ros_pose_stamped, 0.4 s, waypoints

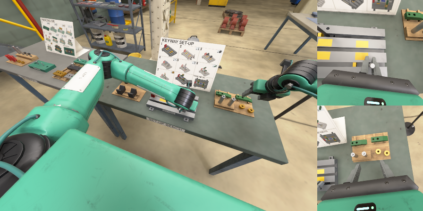R 639 -263 172, 47 3 -88, 7 -100 0, 60. L 563 22 57, 56 -8 -82, -14 -99 0, 9. Base. Camera 127 26 560, 59 23 -78, 36 -93 0
right_pose: {position: {x: 0.6391, y: -0.2634, z: 0.1721}, orientation: {x: -0.969, y: -0.036, z: -0.243, w: 0.008}}
right_gripper: {position: 0.0596}
left_pose: {position: {x: 0.5634, y: 0.0220, z: 0.0566}, orientation: {x: 0.952, y: -0.067, z: 0.297, w: 0.021}}
left_gripper: {position: 0.0095}
base: {forward: 0.0000, left: 0.0000, turn_left: 0.000}

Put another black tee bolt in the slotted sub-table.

right_pose: {position: {x: 0.6391, y: -0.2632, z: 0.1719}, orientation: {x: -0.969, y: -0.036, z: -0.243, w: 0.007}}
left_pose: {position: {x: 0.5632, y: 0.0470, z: 0.0568}, orientation: {x: 0.953, y: -0.068, z: 0.295, w: 0.018}}
left_gripper: {position: 0.0000}
